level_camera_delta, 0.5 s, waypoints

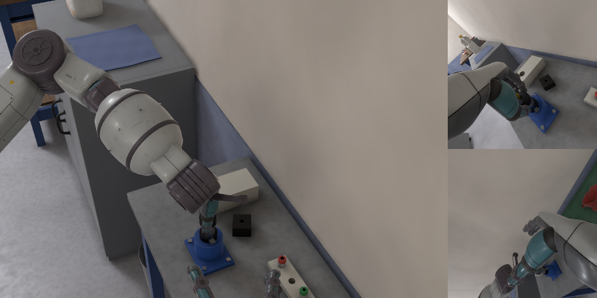R 18 762 540, -11 -17 98, 92 35 16, 119, tips 21 -14 152, 30 130 154, 6 130 155. L -41 982 870, -1 100 0, 0 0 -100, 33, tips 22 -31 153, 34 -85 155, 9 -84 154. Base. Camera 1123, 0 66 75, 100 0 0

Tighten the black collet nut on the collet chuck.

R500500501500500500500t500500500i500500500 L499500501499618499485t501483496i499510498m500508498 B500500500
